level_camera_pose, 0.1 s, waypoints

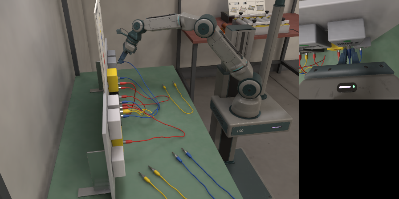R -180 591 1403, -53 84 -8, -13 1 99, 13. Base. Camera 821, -1 52 85, 100 2 0
R455648601447584492487501599013 B500500500

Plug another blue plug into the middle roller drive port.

R452648601445583492487501599000
